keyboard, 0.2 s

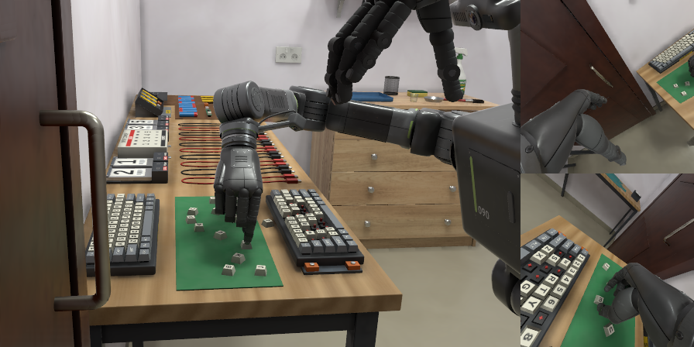R -7 353 845, 0 100 0, 8 0 -100, 14, tips 15 27 124, 15 67 126, 6 44 74, -10 40 66, -22 39 60. L 134 66 523, 0 100 0, 99 0 16, 96, tips 15 12 123, 21 -106 124, 4 -106 125, -13 -107 122, -28 -104 102. Base. Camera 387, 1 29 96, 100 -4 0

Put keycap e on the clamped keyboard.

R> a1 r4 w1 e9 x2 thumb 0 2 0 index 0 -2 -1 L> a1
